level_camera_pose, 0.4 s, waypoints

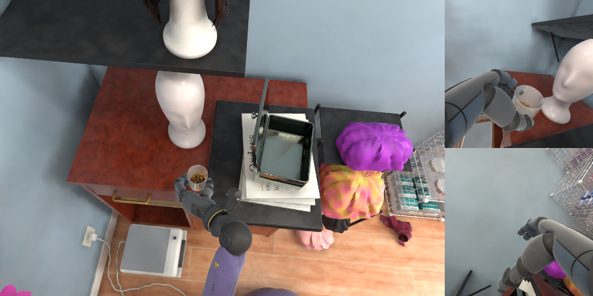R 490 479 178, -64 -1 77, 76 11 64, 83, tips 17 -11 104, 26 92 107, 7 92 107. L -50 692 246, 1 58 81, 100 3 -3, 43, tips 16 -8 106, 26 -67 106, 7 -67 106. Camera 1601, 3 89 45, 100 -3 0
R622620295436499577576511564083t500500500i500500500m500500500 L488673312501558581600503497043t500500500i500500500m500500500

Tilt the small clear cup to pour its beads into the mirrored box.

L510670304505558581599504490029t503485499i500510498m500505499
